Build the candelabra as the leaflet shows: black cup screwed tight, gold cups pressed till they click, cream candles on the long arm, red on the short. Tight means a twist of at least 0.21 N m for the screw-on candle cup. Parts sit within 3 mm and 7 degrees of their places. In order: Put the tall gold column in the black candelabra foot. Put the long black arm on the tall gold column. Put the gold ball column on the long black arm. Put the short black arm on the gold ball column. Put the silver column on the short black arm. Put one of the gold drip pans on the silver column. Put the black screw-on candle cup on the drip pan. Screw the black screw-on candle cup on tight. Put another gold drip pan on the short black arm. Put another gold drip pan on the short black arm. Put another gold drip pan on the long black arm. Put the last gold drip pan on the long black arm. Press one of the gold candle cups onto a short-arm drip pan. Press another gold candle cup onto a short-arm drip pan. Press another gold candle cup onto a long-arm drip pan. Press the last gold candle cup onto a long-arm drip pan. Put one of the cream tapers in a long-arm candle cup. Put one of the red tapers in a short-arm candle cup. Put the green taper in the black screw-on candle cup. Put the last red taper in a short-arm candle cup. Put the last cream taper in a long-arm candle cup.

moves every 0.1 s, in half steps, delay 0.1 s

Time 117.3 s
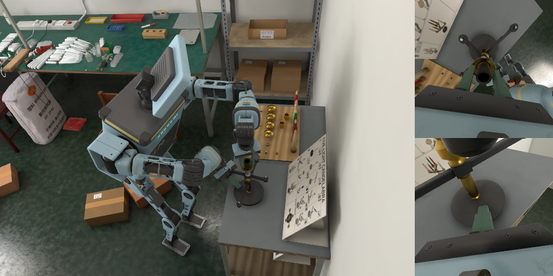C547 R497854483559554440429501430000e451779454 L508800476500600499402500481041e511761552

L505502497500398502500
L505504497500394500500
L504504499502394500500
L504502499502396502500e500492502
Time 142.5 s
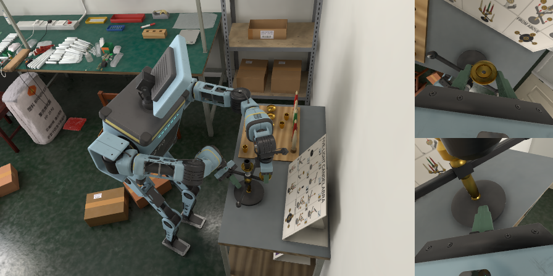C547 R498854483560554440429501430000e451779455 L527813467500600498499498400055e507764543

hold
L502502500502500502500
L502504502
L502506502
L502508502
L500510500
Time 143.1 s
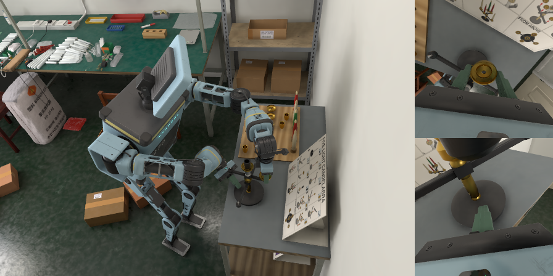C547 R498854483560554440429501430000e451779455 L527814467499600499499499400055e507764542

L500510498
L500510498
L500512500
L500512500
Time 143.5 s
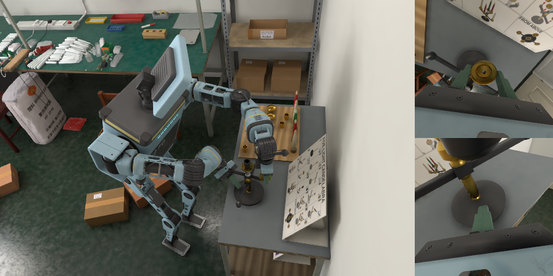C547 R498854483560554440429501430000e451779455 L527816467499600499500499400055e507765542

L500514498
L500512498
L498510498
hold
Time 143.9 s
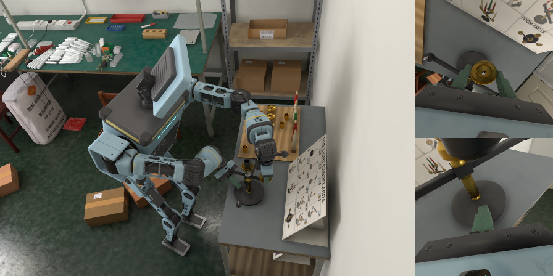C547 R498854483560554440429501430000e451779455 L528818468499600499500499400055e507767542

hold
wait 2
L500502498500500500517
hold
L500502500
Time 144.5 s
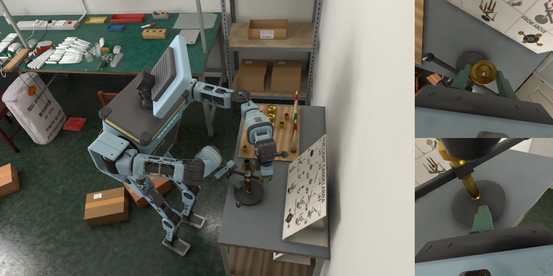C547 R498854483560554440429501430000e451779455 L527819467499600499500499400059e507767542

hold
L502498500
L500488500
L500476500
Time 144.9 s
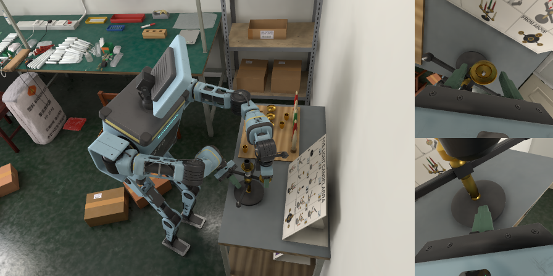C547 R498854483560554440429501430000e451779455 L527819467499600499500499400072e507767542

L502470502
L503472505
L504474515
L506476529500498500500
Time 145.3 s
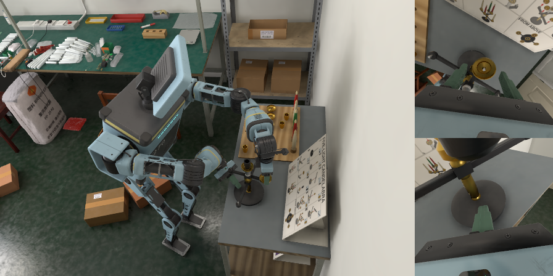C547 R498854483560554440429501430000e451779455 L528813468499600499500499400072e507764543

L509484556500494500500
L509494578500492500500
L513506595500492500500
L514516601502490500500
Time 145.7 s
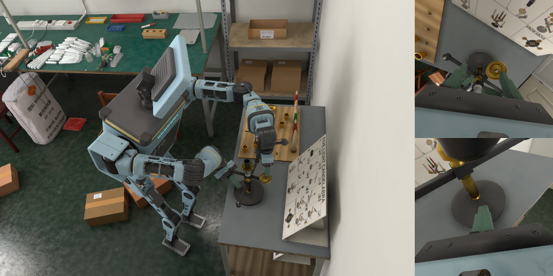C547 R498854483560554440429502430000e451779455 L529810479500600499503499400072e512763555

L514522603502490502500
L514524601500490502500
L516526601500488500500
L517528599502488500500
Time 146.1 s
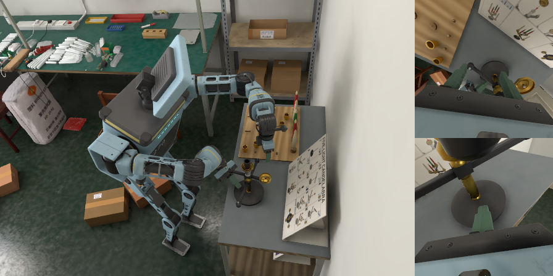C547 R498854483560554440429502430000e451779455 L532814501500600499510499401072e515766577

L517528599502486500500e489506591
L517530599500486500500e484504591
L519528599500488500500
L518530601500488500500
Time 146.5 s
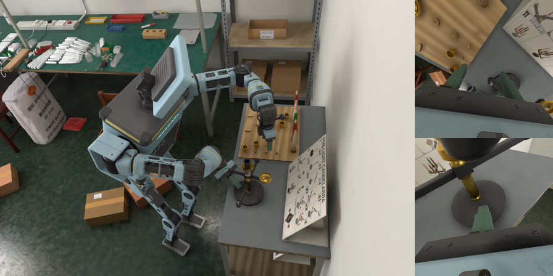C547 R498854483560554440429501430000e451779455 L536820523500600499520499402072e513768597

L517532599500488500500
L517530599502488500500
L519530597502488500500
L519532599500488500500
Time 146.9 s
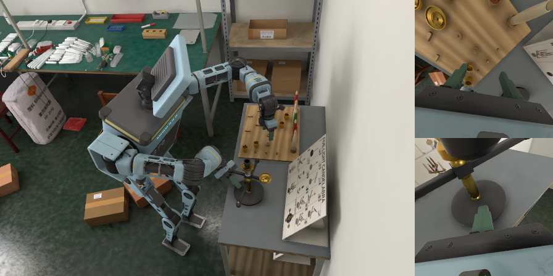C547 R498854483560554440429501430000e451779455 L540826544500600499529499404072e507770615

L517532599500488500500
L517532597500490500500
L519534597500490500500
L517534593502492500500
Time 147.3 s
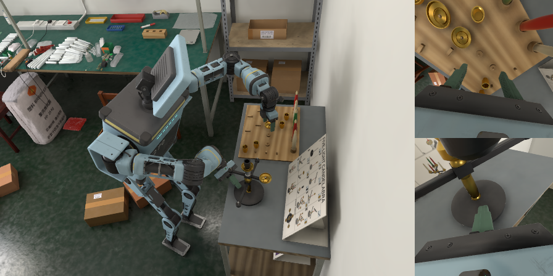C547 R498854483560554440429501430000e451779455 L544833566500600498537498407072e498771629

L515532579502494500500
L512526560500496500500
L507520535
L502516514
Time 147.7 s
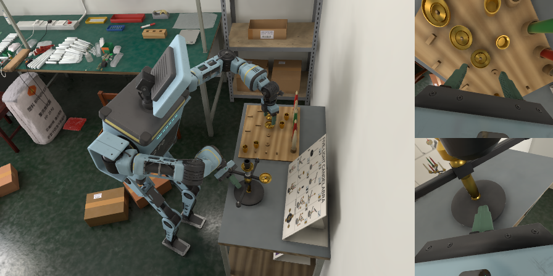C547 R498854483560554440429501430000e451779455 L547840582500600499542499409072e492771636

L501510504
hold
hold
hold
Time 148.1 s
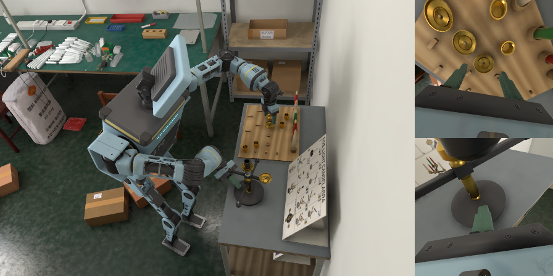C547 R498854483560554440429501430000e451779455 L547842585500600499542499409072e491772637

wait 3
L500508500500498500500
L500520500
L500534500
L500542500
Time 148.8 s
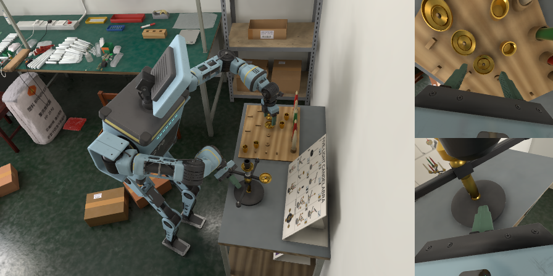C547 R498854483560554440429501430000e451779455 L547845585501600499543499410072e491772636

L500540498e505504495
L500534500e507502493
L502524500
L500518500
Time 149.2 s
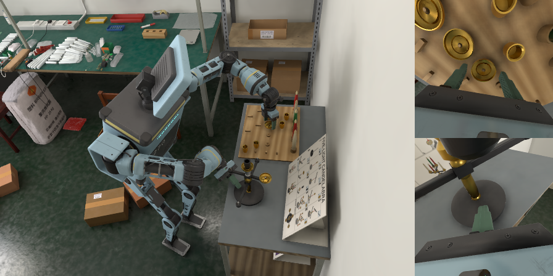C547 R498854483560554440429501430000e451779455 L547853585500600499543499410072e493773635

L500512500
L500504500
hold
hold
hold
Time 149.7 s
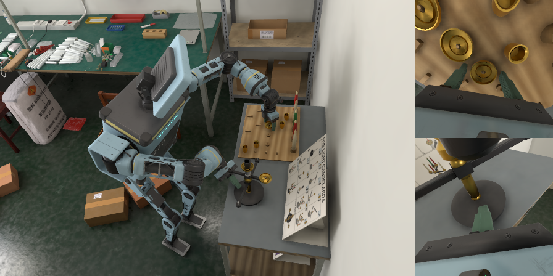C547 R498854483560554440429501430000e451779455 L547855585500600499543499410072e493774634

hold
hold
hold
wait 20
L500500500500500500470
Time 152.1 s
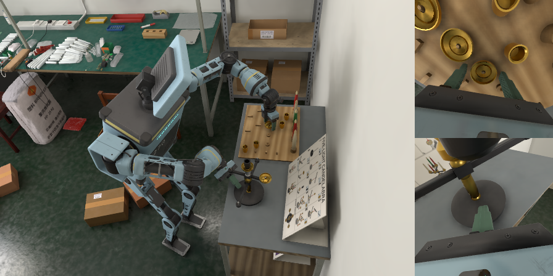C547 R498854483560554440429501430000e451779455 L547855585500600499543499410072e493774634

hold
hold
hold
hold
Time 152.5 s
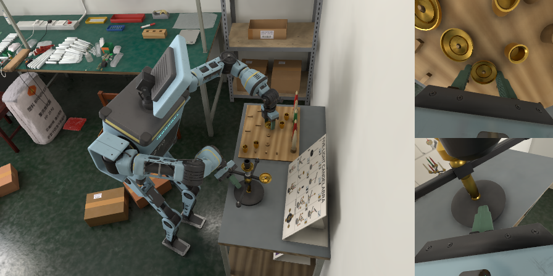C547 R498854483560554440429501430000e451779455 L547855585501600499543499410056e493774634

L500492500
L500480500
L501474496
L497478494500502500500
L490476483500506500500
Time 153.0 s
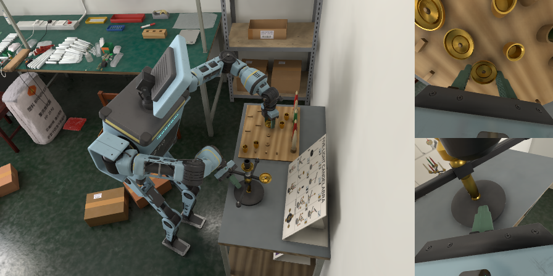C547 R498854483560554440429501430000e451779455 L547852585501600499543499410055e493773635

L482470467500508500500
L469462445500514500500
L459456430500520500500
L455452419500524500500
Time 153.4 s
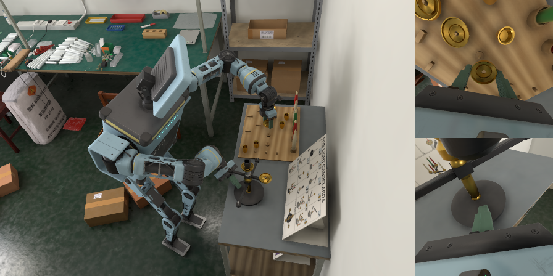C547 R498854483560554440429501430000e451779455 L543845578501600499537499407055e493772635

L453452417500526502500
L451454417500528502500e529490464
L451454417500530500500
L451454415500532500500
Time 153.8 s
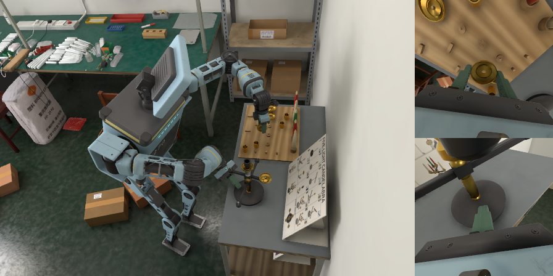C547 R498854483560554440429501430000e451779455 L533835560500600499518499402055e498771629

L451454415500534502500
L453456415500534502500
L453458415500532500500
L449466412500532500500e534488426
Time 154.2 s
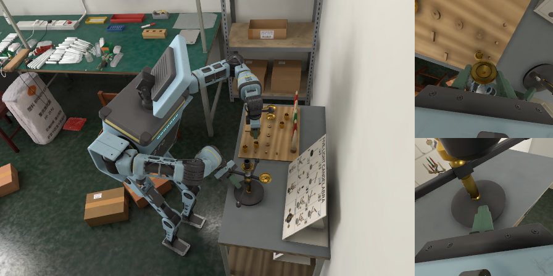C547 R498854483560554440429501430000e451779455 L522824542500600499493499400055e505769618

L450472410500534500500e533486418
L448476408500534502500e530488411
L448478408500532502500
L450476408500530500500
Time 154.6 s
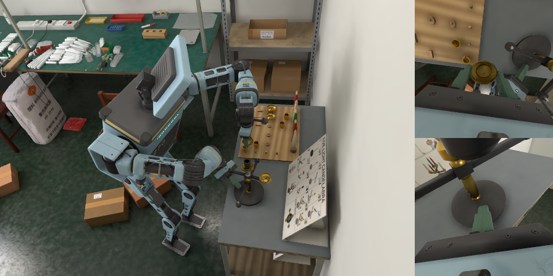C547 R498854483560553440429501430000e451779455 L510818523500600500468500405055e512767600

L450478410500530500500
L448478408498528500500
L448480408498526500500
L451484415500522500500
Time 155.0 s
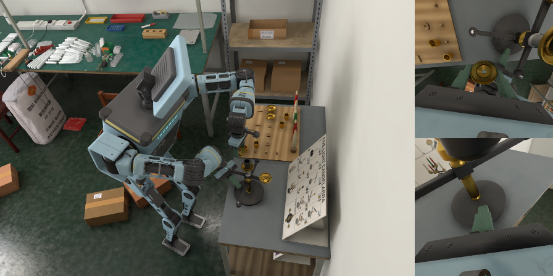C547 R498854483560554440429501430000e451779455 L501814506500600500450500413055e515765579

L456488423500518500500e488486414
L467494443500512500500
L481502465498508500500
L492512485498504502500
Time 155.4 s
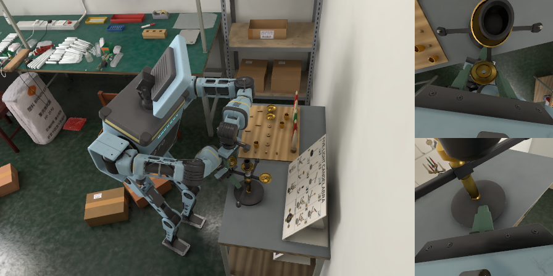C547 R498854483560554440429501430000e451779455 L490810487500600500437500422055e513763560

L499518496
L500516500
hold
hold
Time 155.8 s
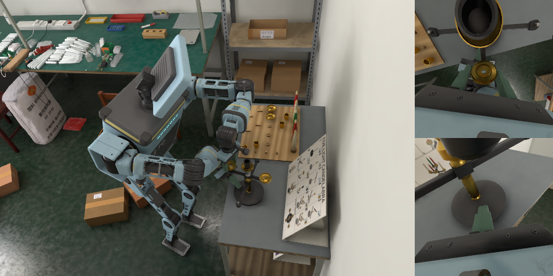C547 R498854483560554440429501430000e451779455 L488813485500600499435499424055e513765559

hold
hold
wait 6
L502500498500500498500
L502502498502500498500
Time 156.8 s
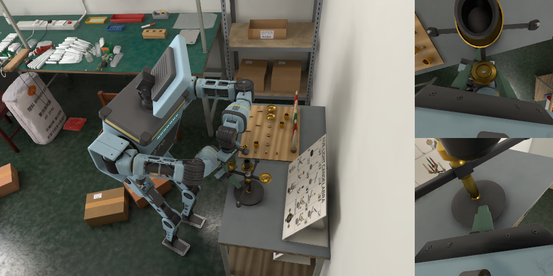C547 R498854483560554440429501430000e451779455 L488813485500600499436499424055e513765559

L502504500
L500508500
L500510500
L500512500
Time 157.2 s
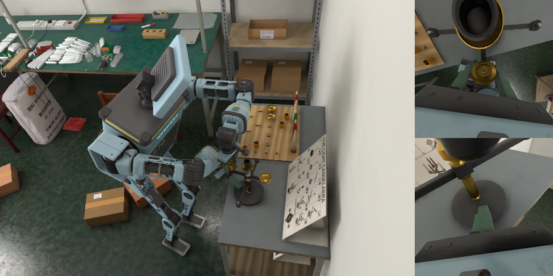C547 R498854483560554440429501430000e451779455 L489814485500600500436501424055e513765558

L500512500
L500512500
L502510500
L502510500
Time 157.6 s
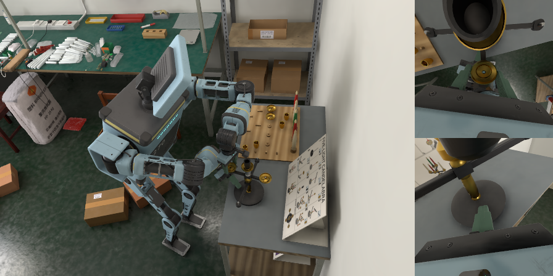C547 R498854483560554440429501430000e451779455 L489817485500600500436501424055e513766558

L500510500
L500510498
L500508498
hold
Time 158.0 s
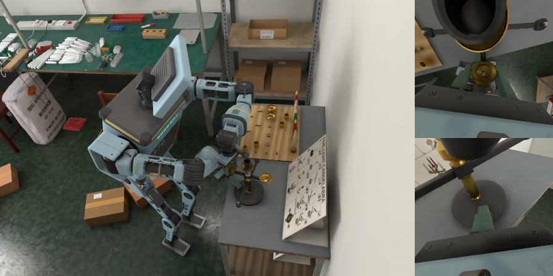C547 R498854483560554440429501430000e451779455 L489819485500600500436501424055e513767558

hold
hold
hold
hold
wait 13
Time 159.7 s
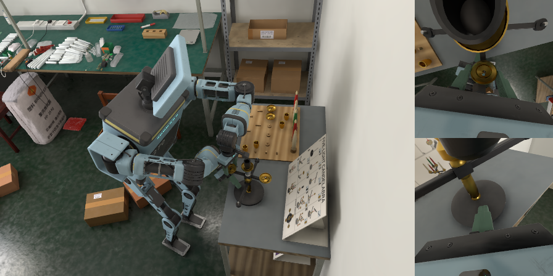C547 R498854483560554440429501430000e451779455 L489819485500600500436500424055e513767558

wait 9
L500500500
hold
hold
hold
L502500498500500500517
hold
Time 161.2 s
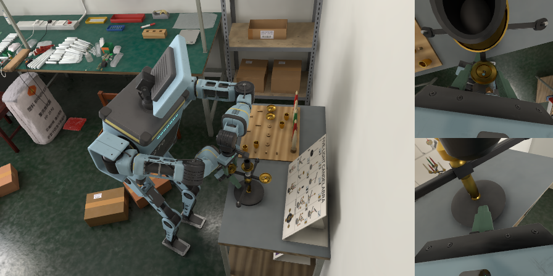C547 R498854483560554440429501430000e451779455 L489819485500600500436500424055e513767558

L500500500
hold
L500496500
L502486500
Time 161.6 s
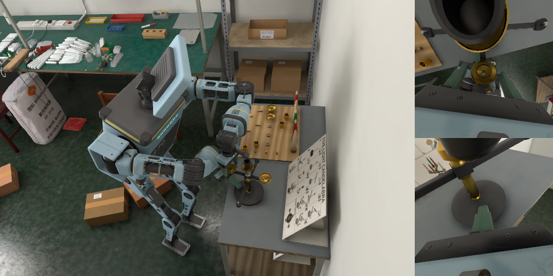C547 R498854483560554440429501430000e451779455 L489819485500600500436501424072e513767558

L502474500
L504466503500498500500
L507468509500496500500
L516476518500494500500
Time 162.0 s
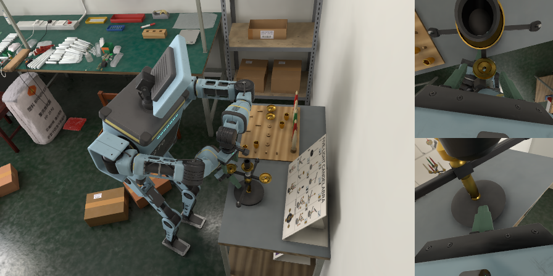C547 R498854483560554440429501430000e451779455 L489813485500600500436500423072e513765558

L527484536500490500500
L539494558500486500500
L548504577500482500500
L551512588500478500500
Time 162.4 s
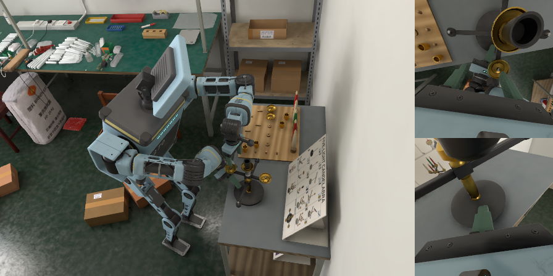C547 R498854483560554440429502430000e451779455 L496810495501600500443500418072e514763567

L550518592500476500500
L548522591500476500500
L546522591502474500500e487506595
L546522591502472500500e481502594
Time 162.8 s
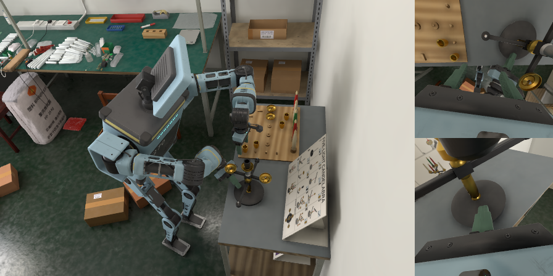C547 R498854483560554440429501430000e451779455 L506814515501600499459500409072e514766589

L546524591500472500500
L546526591500472500500
L548524591500470500500
L548524589500470500500
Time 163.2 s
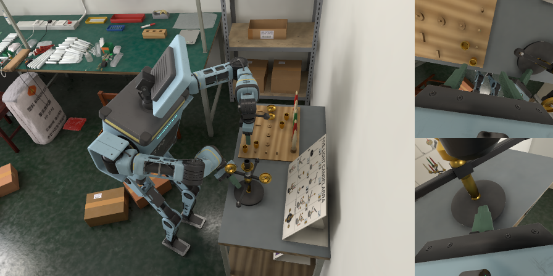C547 R498854483560554440429501430000e451779455 L516819535500600500479500402072e509768609

L546526591500470500500
L544526591500472500500
L546528591500472500500
L546528589500472500500
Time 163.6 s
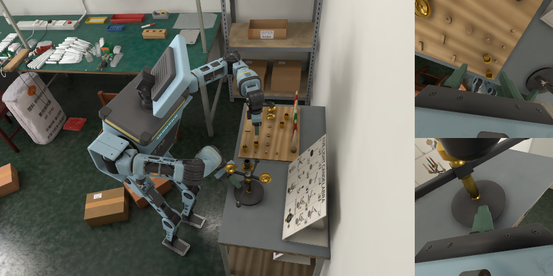C547 R498854483560554440429501430000e451779455 L525824552500600499499499400072e500769626

L546528589500472500500
L546528591502472500500
L546528591502474498500
L544528591500476498500
